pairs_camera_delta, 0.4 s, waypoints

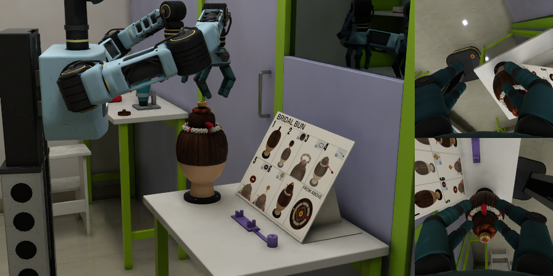R 22 -133 1742, 0 97 26, -93 10 -34, 34, tips 19 -25 131, 19 25 131, -19 25 131, -19 -25 131. L -114 -203 2017, -1 97 25, 99 4 -14, 58, tips 19 37 131, 19 -37 131, -19 -37 131, -19 37 131. Base. Camera 665, 0 -97 -25

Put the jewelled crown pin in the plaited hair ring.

R: position x=+2 y=+2 z=-6 rotation rx=-0.6 ry=-0.8 rz=-0.2 grip=+1 thumb thumb_x=+0 thumb_y=+0 thumb_z=+0 index index_x=+0 index_y=+1 index_z=+0 middle middle_x=+0 middle_y=+0 middle_z=+0 ring ring_x=+0 ring_y=-1 ring_z=+0 | L: position x=+0 y=+0 z=+1 rotation rx=+0.0 ry=+0.1 rz=-0.5 grip=+1 index index_x=+0 index_y=+0 index_z=+0 middle middle_x=+0 middle_y=-1 middle_z=+0 ring ring_x=+0 ring_y=+0 ring_z=+0 | base forward=+0 left=+0 turn_left=+0.0
